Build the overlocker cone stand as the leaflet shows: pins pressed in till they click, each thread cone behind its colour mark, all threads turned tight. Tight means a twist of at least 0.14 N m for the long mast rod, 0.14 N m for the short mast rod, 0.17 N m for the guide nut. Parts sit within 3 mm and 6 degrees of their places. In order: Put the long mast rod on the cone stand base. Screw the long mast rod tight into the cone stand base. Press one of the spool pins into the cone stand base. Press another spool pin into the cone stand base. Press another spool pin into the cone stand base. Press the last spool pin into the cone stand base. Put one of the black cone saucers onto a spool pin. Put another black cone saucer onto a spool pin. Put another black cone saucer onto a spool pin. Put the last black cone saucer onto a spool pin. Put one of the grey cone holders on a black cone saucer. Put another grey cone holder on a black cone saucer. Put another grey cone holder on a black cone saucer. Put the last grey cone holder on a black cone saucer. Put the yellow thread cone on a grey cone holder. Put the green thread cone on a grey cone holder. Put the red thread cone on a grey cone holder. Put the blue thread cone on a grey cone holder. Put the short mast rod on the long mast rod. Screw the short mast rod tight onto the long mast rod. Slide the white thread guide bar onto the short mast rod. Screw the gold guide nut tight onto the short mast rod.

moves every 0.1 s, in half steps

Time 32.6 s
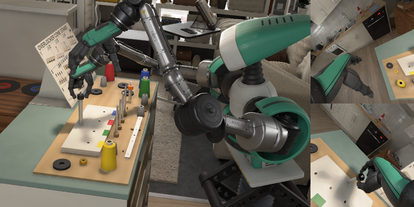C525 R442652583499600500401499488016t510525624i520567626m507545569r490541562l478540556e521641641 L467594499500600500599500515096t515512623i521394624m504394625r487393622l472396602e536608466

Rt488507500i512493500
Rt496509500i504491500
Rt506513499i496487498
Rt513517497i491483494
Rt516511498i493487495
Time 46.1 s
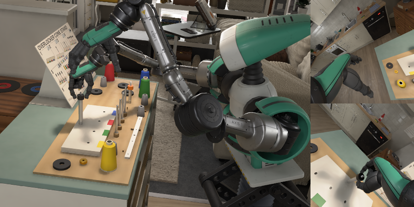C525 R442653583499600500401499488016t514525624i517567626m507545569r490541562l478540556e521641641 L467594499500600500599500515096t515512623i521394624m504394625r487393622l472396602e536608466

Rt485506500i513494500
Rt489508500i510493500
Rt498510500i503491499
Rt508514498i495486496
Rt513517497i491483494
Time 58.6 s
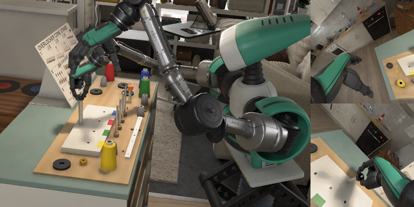C525 R442653584499600500401499488003t503533624i527557626m507545569r490541562l478540556e521642641 L467594499500600500599500515096t515512623i521394624m504394625r487393622l472396602e536608467

Rt515513496
Rt515515495i494485493
Rt514517494i494485493
Ri495484493
Rt512519493
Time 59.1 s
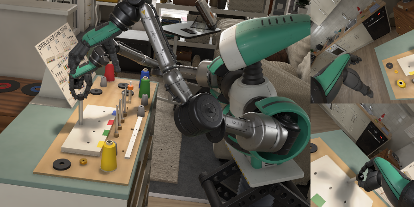C525 R442653584499600500401499488009t511529625i518562626m507545569r490541562l478540556e521642641 L467594499500600500599500515096t515512623i521394624m504394625r487393622l472396602e536608467

Ri500483494
Rt502499499i498503500
Rt501496499i499505500
Rt498496500i501505500
Rt493499500i506502500
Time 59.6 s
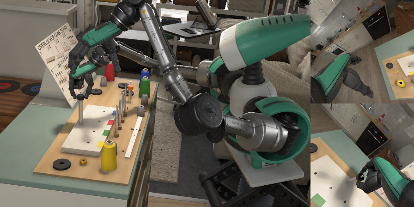C525 R442653584499600500401499488015t515525624i516566625m507545569r490541562l478540556e521642641 L467594499500600500599500515096t515512623i521394624m504394625r487393622l472396602e536608467

Rt488503500i512498500
Rt486507500i513494500
Rt491508500i509492500
Rt500510500i501490499
Rt509515498i494485496
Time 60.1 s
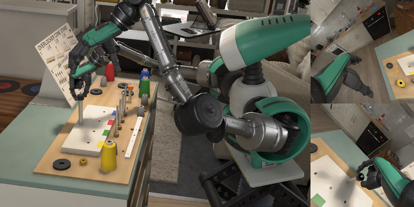C525 R442653584499600500401499488004t500533624i530559626m507545569r490541562l478540556e521642641 L467594499500600500599500515096t515512623i521394624m504394625r487393622l472396602e536608466

Rt513517497i491483494
Rt515510498i493487495
hold
Rt515511497i494487494
hold
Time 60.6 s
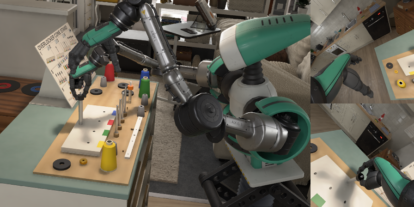C525 R442653584499600500401499488004t505533624i526558626m507545569r490541562l478540556e521642641 L467594499500600500599500515096t515512623i521394624m504394625r487393622l472396602e536608467

Rt514514495i494486493
Rt514516494i495484493
Ri495483493
Rt512518494
Rt510520494i499483494
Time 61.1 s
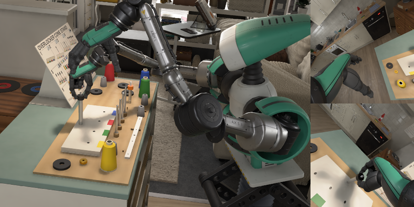C525 R442653584499600500401499488010t513528625i517562626m507545569r490541562l478540556e521642641 L467594499500600500599500515096t515512623i521394624m504394625r487393622l472396602e536608467

Rt502500500i498502500
Rt502497500i499505500
Rt501496500i499505500
R500500500t497498500i504503500
Rt490501500i509499500
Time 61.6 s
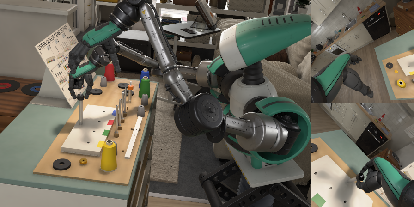C525 R442653584499600500401499488016t514525625i516567626m507545569r490541562l478540556e521642641 L467594499500600500599500515096t515512623i521394624m504394625r487393622l472396602e536608466

Rt486505500i513495500
Rt488507499i512493499
Rt496509499i504491499
Rt506513498i496487497
Rt513517498i492483495
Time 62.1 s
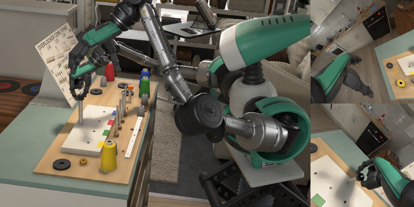C525 R442653584499600500401499488002t501534624i529557625m507545569r490541562l478540556e521642641 L467594499500600500599500515096t515512623i521394624m504394625r487393622l472396602e536608467

Rt516511499i493487496
hold
Rt514510498i493487495
Rt514512497i493486494
Rt514513496i493486493
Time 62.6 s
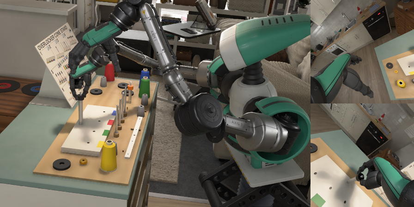C525 R442653584499600500401499488003t504534624i525558626m507545569r490541562l478540556e521642641 L467594499500600500599500515096t515512623i521394624m504394625r487393622l472396602e536608467

Rt515514495
R502500501t516515494i496485493
Rt517517494i497485494
hold
Rt512517495i498485494
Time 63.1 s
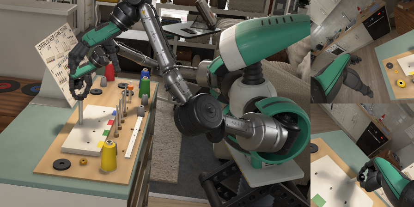C525 R442653583499600500401499487007t504530623i519560625m507545569r490541562l478540556e521642641 L467594499500600500599500515096t515512623i521394624m504394625r487393622l472396602e536608466

Rt512510498i498492497
Rt511499500i497503499
Rt511494501i498507500
hold
hold
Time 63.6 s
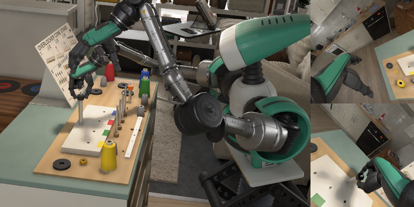C525 R442653584499600500401499488015t514526624i516567625m507545569r490541562l478540556e522642641 L467594499500600500599500515096t515512623i521394624m504394625r487393622l472396602e536608467

hold
hold
hold
Rt500501500i500501500m499499504r500500502l500500501
Rr500499503l501499503
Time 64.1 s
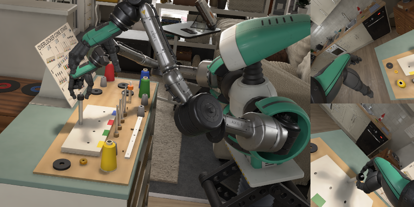C525 R442653584499600500401499488017t515524624i515568625m507545570r490541563l478540557e521642641 L467594499500600500599500515096t515512623i521394624m504394625r487393622l472396602e536608467

Ri499499500m499499504r500499503
Rt500504500i499496500m500499502
R503498500i500495500r500500501
Rt500504500i500495500
R503498500500502500500t500498500i500495500
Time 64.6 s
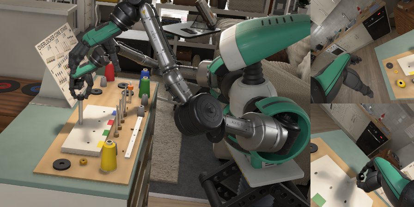C525 R442653584499600500401499488012t515527624i515565626m506543574r490540566l479539559e521642641 L467594499500600500599500515096t515512623i521394624m504394625r487393622l472396602e536608467

Rt501509498i502489497m500500499r500500499
Rt502524492i504476490m500500497r500500497l500500498
R503500500500502500500t504536484i507465481
R503498500500504500500t505536484i507465482m500500497r500500497l501500497
R503498500500506500500t505536484i507465482m500500497r500500497
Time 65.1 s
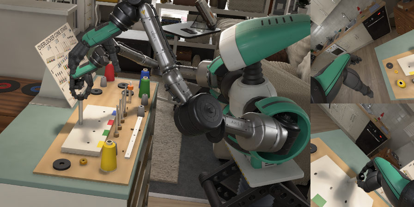C525 R442653583499600500400499490008t514530624i516563625m506543571r490540563l479539557e521642641 L467594499500600500599500515096t515512623i521394624m504394625r487393622l472396602e536608467

R502498501500508500500m500500497l501501498
R502498501502510501500m500500497r500500497l500500498
R502498501502514501500m500500497l500500498
R502498501500516500500t506536483m500500497r500501497l500500498
R502498501500518500500
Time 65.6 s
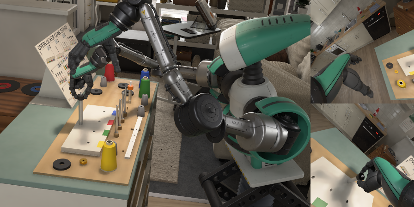C525 R442653584499600500400499501008t513530624i516563625m506544566r490540559l479540554e521641640 L467594499500600500599500515096t515512623i521394624m504394625r487393622l472396602e536608466

R501498498500518500500t507535484m500500497r500501498l500501498
R503498500500518500500t508534485i506467483r500501498
R502498501500518500500t509536483i506465481m500501498
R502498501501516498500r500501499l500501499
R502498501501516498500t510536483i506465482m500501499r499501499
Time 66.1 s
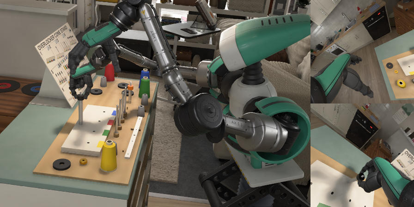C525 R442653583499600500401499516008t511530623i517563625m506544563r490542556l478541552e519641637 L467594499500600500599500515096t515512623i521394624m504394625r487393622l472396602e536608466

R502498501500518500500
R502498501500518500500
R502498501500518500500
R502498504502514501500t514536483r500501500
R502498504502510501500
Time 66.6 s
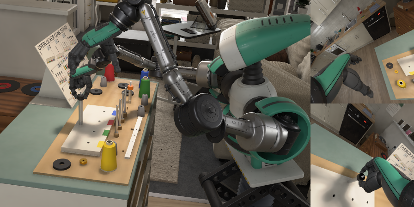C525 R442653583499600500405499530008t509531623i517562625m506545562r490542556l478542551e518641635 L467594499500600500599500515096t515512623i521394624m504394625r487393622l472396602e536608466

R502498504500508500500
R502498504500508500500
R502498501500498500500t516537482
hold
Rt517537482
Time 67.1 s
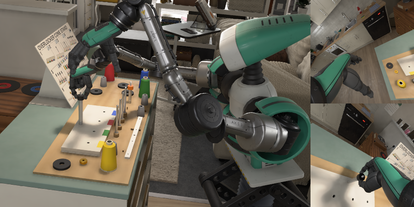C525 R442653583499600500405499531008t509530623i517562625m506545562r490543556l478542551e518641635 L467594499500600500599500515096t515512623i521394624m504394625r487393622l472396602e536608467

hold
hold
Rt516535485i504471487
Rt513521493i501483494m500500501
Rt510500502i498508502m500499505r500499502l500500501
Rt507477503i498534501m500500505r500497503l501499503
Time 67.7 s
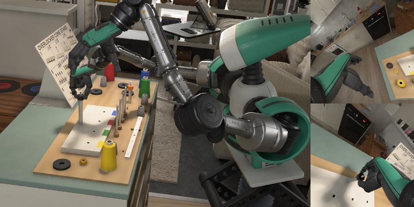C525 R442653583499600500405499531012t514528625i516566626m507544565r490542557l478542552e518641635 L467594499500600500599500515096t515512623i521394624m504394625r487393622l472396602e536608467

Rt501462500i499534500m500499506r500497506
Rt499465498i500528497m500500506r500499507l500499504
Ri501515496m500500506
Rt501490498m500500504r500501503
Ri500505499r500500502l500500502
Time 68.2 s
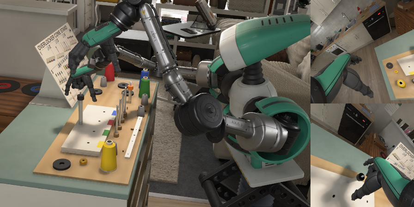C525 R442653583499600500405499531070t515489623i515605624m506544574r490541565l478540556e518641635 L467594499500600500599500515096t515512623i521394624m504394625r487393622l472396602e536608467

hold
hold
Rl501500501
R503492500t500508502i500496502l501499502
R508472499502496501500t500514502i500490502
R523460493500490503500t500515501i500489501
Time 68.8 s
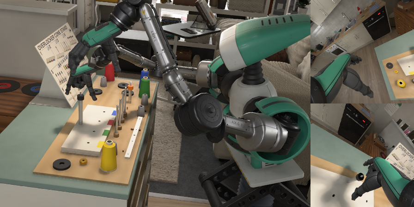C525 R443651583498600501405498530063t515494624i515601625m506544574r490540566l479539559e517640635 L467594499500600500599500515096t515512623i521394624m504394625r487393622l472396602e536608466

R554470486500482503500t500510500i500488498
R579490479500476503500i500488491
R593508477500474503500i500487484
R595520477500474503500t500499497i501489485e529516545
R595526477502474501500t500504493i501490491
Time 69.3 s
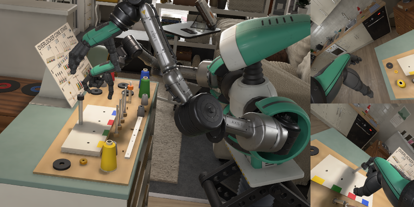C525 R462649578494600500401494511042t515504624i516579610m506544574r490540566l479539560e523642643 L467594499500600500599500515096t515512623i521394624m504394625r487393622l472396602e536608467

R587528478502476501500t501510486i501490497
R569526482500480500500t501511484i501489500
R547524488498488499500t501510488i501495500
R522514494498494499500t501509494i501495500
Rt501510498i500497500
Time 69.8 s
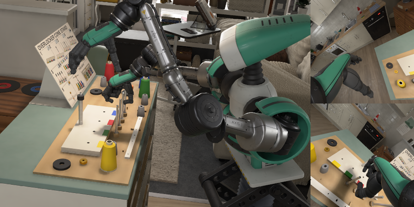C525 R477655574493600500400493497021t516519607i517567608m506544574r490540566l479539560e528646649 L467594499500600500599500515096t515512623i521394624m504394625r487393622l472396602e536608467

R500500500t501510500i500497500
Rt500505500
Rt500503498i501492497m500500499r500500499l500500499
Rt500499500i500499500m500500501r500500501l501500500
Rt500501500r500500501
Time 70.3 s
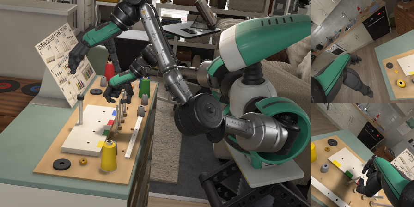C525 R477655574493600500400493496008t517528605i518560606m507544573r490540566l479539559e528646649 L467594499500600500599500515096t515512623i521394624m504394625r487393622l472396602e536608467

Rl500500501
Rt501502500
R502504501i500501500
R502518501t500501500r500500499
R502528501
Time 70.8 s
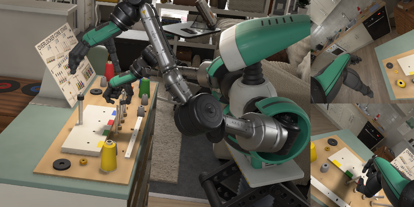C525 R477657574493600500400493496008t518530606i518564608m507544575r490540567l478539560e528646650 L467594499500600500599500515096t515512623i521394624m504394625r487393622l472396602e536608467

R501532498
R501526498
hold
hold
R502500501
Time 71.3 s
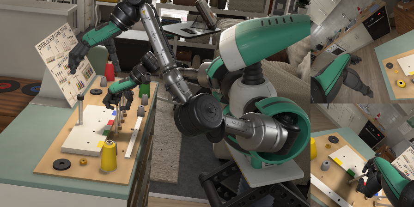C525 R477662574493600500400493496008t517530606i518564608m507544575r490540566l478539560e530648651 L467594499500600500599500515096t515512623i521394624m504394625r487393622l472396602e536608467

hold
Rt500504500i500496500
Rt500505500i500495500
hold
Ri501495500
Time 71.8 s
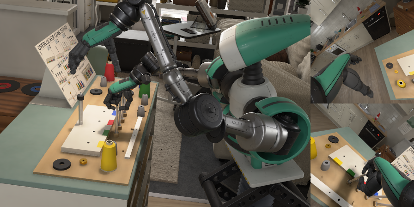C525 R477662574493600500400493496001t517535606i518559608m507544575r490540566l478539560e530648651 L467594499500600500599500515096t515512623i521394624m504394625r487393622l472396602e536608467

Rt500501500i501495500
Rt500501500i501495500
Ri500499500
Rt501503498i501496497m500500499l500500499
Rt501509495i501491494m500500497r500500497l501500497
Rt502514492i503486491
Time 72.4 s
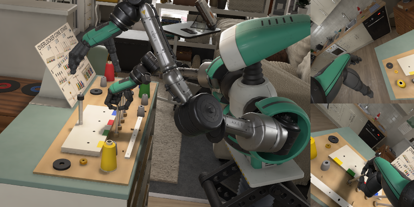C525 R477662574493600500400493496000t518536606i519555607m507544573r490540565l478539559e530648651 L467594499500600500599500515096t515512623i521394624m504394625r487393622l472396602e536608467

R500488500t502513492i503487492m500500497r500500497l501501497
R500462500t502514492i503486492m500500497r500500497l501500497
R493444490m500500497l500500498
R475450471502498501500i503486491m500500497r500500497l500500498
R455470450502494501500m500500497r500501497l500500498
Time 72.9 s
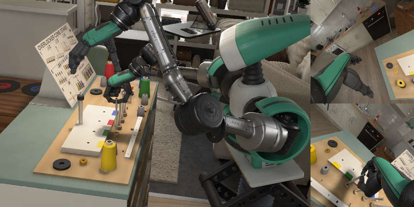C525 R475653572493600500400493496000t518536606i519554608m507544569r490540560l479540555e525646646 L468594499500600500599500515096t515512623i521394624m504394625r487393622l472396602e536608467

R439488438499494502500e461488443
R434498432499494502500t502515491m500500497r500501498l500501498
R434502432498492503500
R440508437499492504500m500500497r500501498l500501498
R452512451
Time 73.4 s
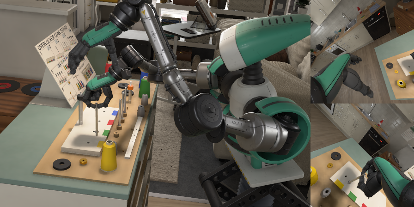C525 R459652555492600499401492489000t518536606i519554608m507544565r490541557l478541552e516644630 L467594499500600500599500515096t515512623i521394624m504394625r487393622l472396602e536608467

R468512466
R485508483498498503500m500501499r499501499l500501499
hold
hold
hold
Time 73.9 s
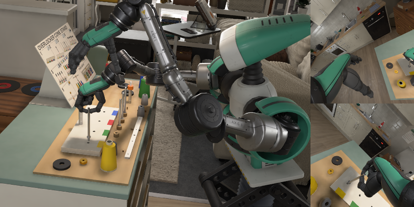C525 R454654551491600499401491488000t518536606i519554608m507545563r490542556l478542551e515644626 L467594499500600500599500515096t515512623i521394624m504394625r487393622l472396602e536608467

R499504502
R496508502
R498506503
hold
hold
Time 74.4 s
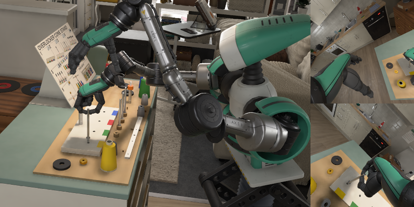C525 R454655551491600498401491488000t518536606i519554608m507545563r490542556l478542551e515645626 L467594499500600500599500515096t515512623i521394624m504394625r487393622l472396602e536608467

R500498500
hold
R500500500
R502504501
R502510501
R502516501
R501520498
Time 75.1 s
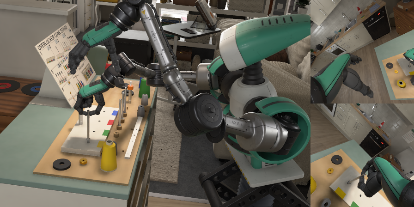C525 R454657551491600499401491488000t518536606i519554608m507545563r490542556l478542551e515646627 L467594499500600500599500515096t515512623i521394624m504394625r487393622l472396602e536608467

R501520498
R500524500
R500526500
R500532500
R500534500t501514492r500501500
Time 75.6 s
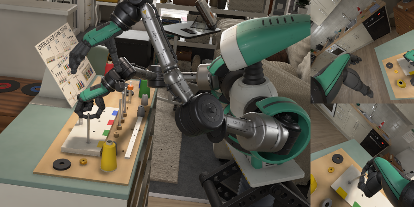C525 R454661551490599498401490488000t518537605i519555608m507545563r490542556l478542551e516648627 L468594499499600500599500515096t515512623i521394624m504394625r487393622l472396602e536608466

R499526502
R500522500
R500510500
R498500499
R497498500
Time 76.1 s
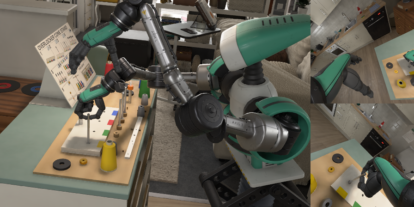C525 R454661551491600498401490488000t518537605i519555607m507545563r490543556l478542550e516648627 L467594499500600500599500515096t515512623i521394624m504394625r487393622l472396602e535608466

R500498500
hold
hold
Rt501511494i502489493
Rt501504498i501496498
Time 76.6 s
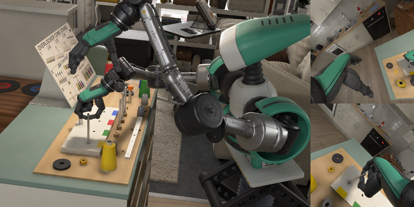C525 R454661551491600499401491488000t518536605i519554608m507545563r490543556l478542550e516648627 L467594499500600500599500515096t515512623i521394624m504394625r487393622l472396602e536608467

Rt500499500i499500500
Ri499501500
Rt500498500i500502500
Rt500497501i500503500
Rt500494502i499507500m500500502r500499501l500499501
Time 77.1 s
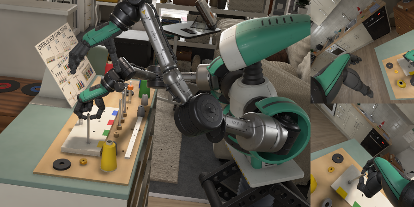C525 R454661551491600499401491488003t518533606i519557608m507545563r490543556l478542550e516648627 L467594499500600500599500515096t515512623i521394624m504394625r487393622l472396602e536608467

Rt500495501i499507500m500499506r500499502l501497503
Rt500498500r500498506l500499504
Rt500501500m499500506r500499504l501498504
Rm499500506l501499505
Rt500501500r500498503
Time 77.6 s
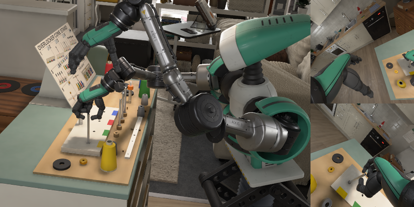C525 R454661551491600499401491488008t518531607i518564608m506544572r490541561l479539557e516648627 L467594499500600500599500515096t515512623i521394624m504394625r487393622l472396602e536608467

Rm500500502r500498503l500501503
Ri500499500m500500501r500499503l500500502
hold
R500496500i499500500m500500501r500501502
R500478500t500499500
R503460502500502500500e494476498
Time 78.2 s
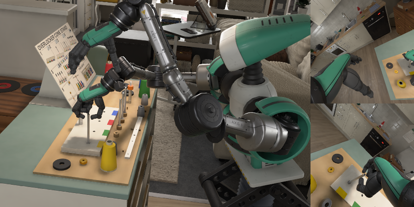C525 R454659551491600499401491488008t518531607i518564608m506544574r490540565l478539559e515647627 L467594499500600500599500515096t515512623i521394624m504394625r487393622l472396602e536608467

R516458522501506498500
R530468546501510498500
R545480567500512497500
R553492583500516497500
R558500589501516498500
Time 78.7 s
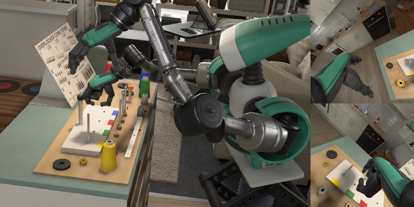C525 R462652564492600499400492497008t518530607i518564608m506544574r490540566l478539559e519644636 L467594499500600500599500515096t515512623i521394624m504394625r487393622l472396602e536608467

R558502589501516498500
R559502588500516497500
R557502584501518496500e555490570
R548508569502514497500
R534512551502510497500
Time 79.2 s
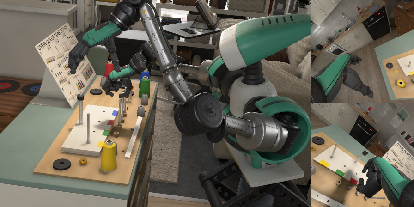C525 R476653585492600500401492511008t518530607i518564608m506544574r490540566l478539559e532644655 L467594499500600500599500515096t515512623i521394624m504394625r487393622l472396602e536608466

R519512527501506498500
hold
hold
hold
R499514502
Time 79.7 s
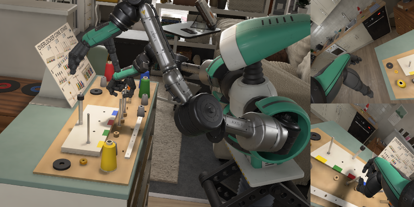C525 R479655588493600501401493514008t518530607i518564608m506544574r490540566l478539559e536644657 L467594499500600500599500515096t515512623i521394624m504394625r487393622l472396602e536608466

R499528502
R500534500500500497500
R500530500
R500518500500500500500
hold
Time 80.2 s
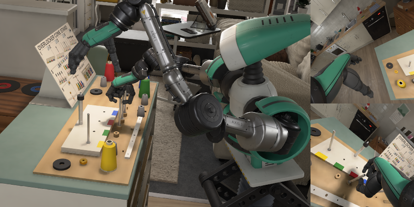C525 R479662589494600501401494514008t518530607i518564608m506544574r490540566l478539559e538646659 L467594499500600500599500515096t515512623i521394624m504394625r487393622l472396602e536608466

hold
hold
Rt500505500i501495500
hold
Ri501495500
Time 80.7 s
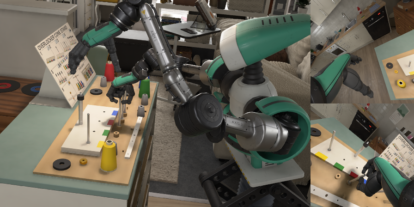C525 R479662589494600501401494514002t518534607i518560608m506544574r490540566l478539559e538646659 L467594499500600500599500515096t515512623i521394624m504394625r487393622l472396602e536608466

Rt500502500i501495500
Ri500495500
Rt500501500i500495500
Rt500498499i500499499
Rt500504497i501495496m500500499r500500499l500501499
